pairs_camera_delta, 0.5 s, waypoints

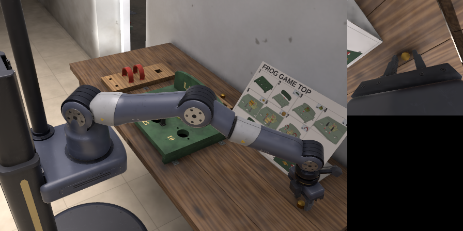R 416 275 1024, 18 74 65, 31 59 -75, 42. Base. Camera 832, 7 -80 -60

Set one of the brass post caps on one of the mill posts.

position x=-1 y=+8 z=+7 rotation rx=+0.0 ry=+0.0 rz=-0.1 grip=-40 | base forward=+0 left=+0 turn_left=+0.0
